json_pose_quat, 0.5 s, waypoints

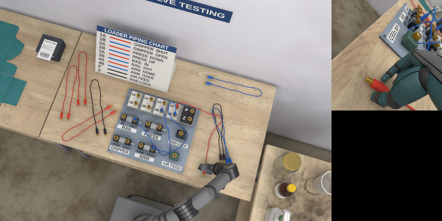R 423 -204 7, 0 0 -100, 9 100 0, 13, tips 13 21 105, 13 57 105, 6 36 62. Base. Camera 101 -61 1957, 28 7 -96, 29 -96 2
{"arm": {"position": [0.423, -0.204, 0.007], "rotation": [0.002, -0.044, -0.999, 0.000], "gripper": 0.013, "thumb": [0.013, 0.021, 0.105], "index": [0.013, 0.057, 0.105], "middle": [0.006, 0.036, 0.062]}, "base": [0.000, 0.000, 0.000]}

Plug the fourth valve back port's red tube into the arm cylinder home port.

{"arm": {"position": [0.421, -0.171, 0.077], "rotation": [0.085, -0.044, -0.995, -0.004], "gripper": 0.008, "thumb": [0.013, 0.026, 0.105], "index": [0.013, 0.053, 0.105]}}
